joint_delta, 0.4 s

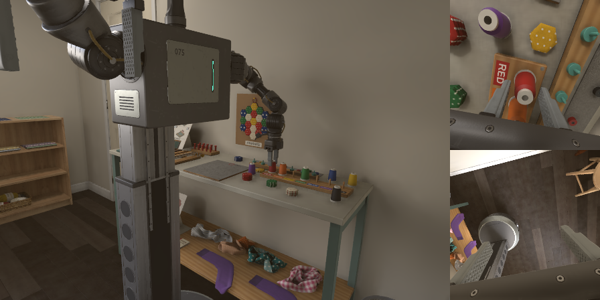R joints -18 134 22 108 -72 39 130, 426 -468 1249, 0 0 -100, 0 -100 0, 110. L joints 87 119 -127 118 -53 -16 -98, 92 597 867, 0 0 -100, 0 100 0, 46. Torso joints 817. Base. Camera 721 -604 1226, -60 77 -22, 79 62 2

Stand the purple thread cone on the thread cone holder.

R500498499501500498500500 L482522564529451513516504 T501 B500500500
